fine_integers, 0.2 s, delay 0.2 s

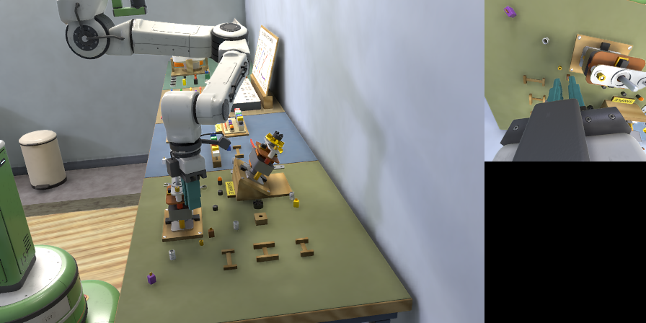R 562 -353 112, 0 0 -100, -35 94 0, 16. Base. Camera 606 -1280 608, 8 91 -40, 99 -11 -6
56153,-35348,11231,-5641,30880,57,1624,0,0,0

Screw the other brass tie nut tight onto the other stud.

57171,-36714,5187,-8568,30192,-3,1624,-3,20,0
